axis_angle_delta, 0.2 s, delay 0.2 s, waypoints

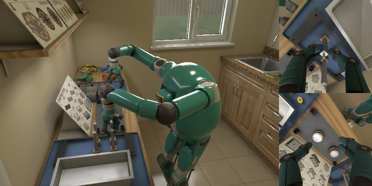R 359 -337 204, 1 0 -100, -59 81 0, 71, tips 0 -45 145, 12 43 147, -12 43 147. L 525 104 143, 0 0 -100, 85 53 0, 15, tips 0 16 145, 12 -16 146, -12 -16 146. Base. Camera 724 942 775, -36 -83 -43, -92 40 -1

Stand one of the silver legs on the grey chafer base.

right gripper: 7.1; thumb: 0.0 0.0 0.0; index: 0.0 0.0 0.0; middle: 0.0 0.0 0.0
left position: -0.9 -0.6 5.6; gripper: 0.0; thumb: 0.0 -0.9 -0.2; index: 0.0 0.7 -0.2; middle: 0.0 0.5 -0.1
base: 0.0 0.0 0.0
